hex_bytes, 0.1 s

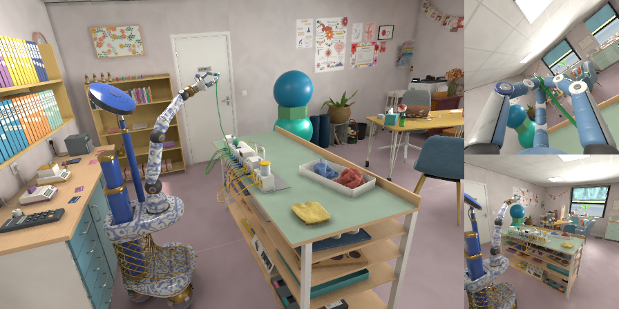R -111 105 1726, 90 -37 23, 42 88 -23, 11, tips 0 -12 145, 13 6 145, -13 6 145. Base. Camera 1660, -3 36 93, 100 8 0

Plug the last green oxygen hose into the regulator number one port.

800800800800800800FFF8008008008008008008008008007F5914800
